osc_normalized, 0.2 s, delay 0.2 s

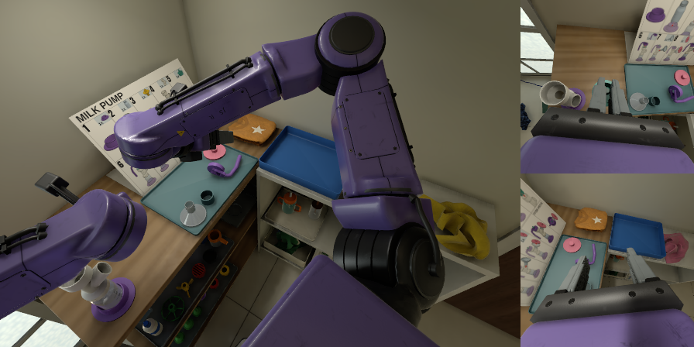R 489 -301 1022, 23 -77 -59, -85 -46 27, 68. L 491 -22 988, 71 3 -70, 6 -100 2, 12. Base. Camera 104 -57 1402, 45 -47 -76, -72 -69 0

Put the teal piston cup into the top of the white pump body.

[0.000, 0.000, 0.000, 0.000, 0.000, 0.000, -0.45, 0.000, 0.003, -0.001, -0.006, -0.004, 0.006, 0.84, 0.000, 0.000, 0.000]
